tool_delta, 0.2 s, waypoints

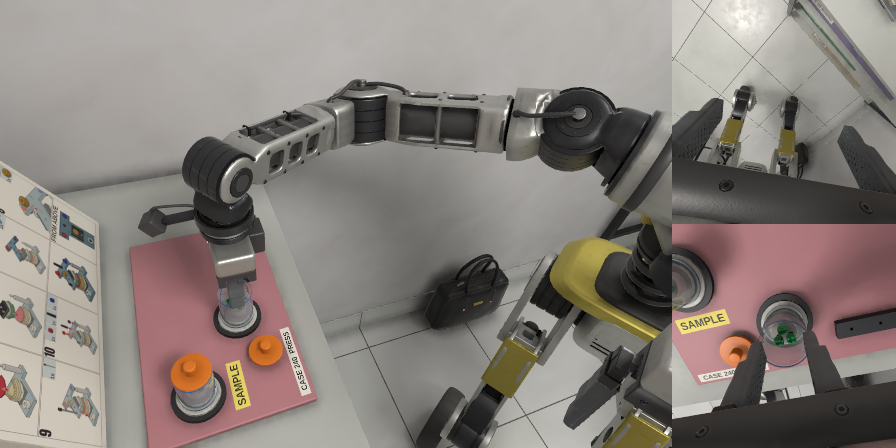R -109 530 392, -1 100 -1, -36 0 93, 36. L 278 368 120, 0 100 0, -79 0 62, 110. Base. Camera 620, 5 71 70, 100 -7 0

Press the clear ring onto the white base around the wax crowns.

R500500500500498500500 L502502500500500500500 B500500500
